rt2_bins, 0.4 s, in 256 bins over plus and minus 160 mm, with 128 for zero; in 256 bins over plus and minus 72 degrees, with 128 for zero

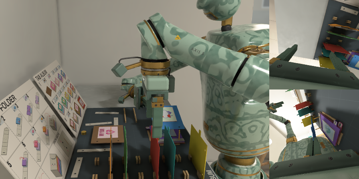R 373 -86 890, -44 87 -23, 0 -26 -97, 1. L 436 405 1020, 0 -1 -100, -1 -100 1, 110. Base. Camera 521 1000 1266, -6 -96 -26, -100 7 0

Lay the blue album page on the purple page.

0 127 131 122 128 128 128 255 128 128 128 128 128 128 0 128 128 128
